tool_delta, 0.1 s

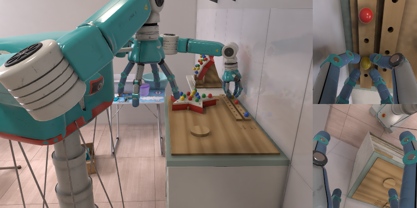R -25 189 579, 0 100 0, 33 0 94, 126, tips 0 -73 123, 72 0 123, 0 72 123, -72 0 123. L 361 394 1146, 14 99 0, -71 10 -70, 25, tips 0 19 123, 19 0 123, 0 -19 123, -19 0 124. Base. Camera 436, -1 36 93, 100 2 0

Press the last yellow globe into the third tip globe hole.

R500500500 L499500504500500500501t500500500i500500500m500500500r501500500 B500500500
